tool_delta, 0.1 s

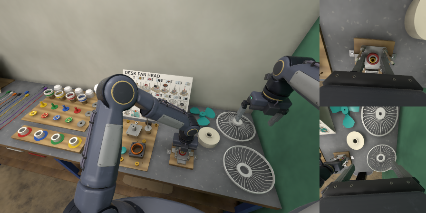R 370 428 347, 0 100 0, 98 0 -20, 110. L 117 671 341, 0 100 0, 98 0 -21, 46. Base. Camera 711, 0 71 70, 100 0 0

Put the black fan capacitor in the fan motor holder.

R500500500500500500500 L501501472500500500500 B500500500
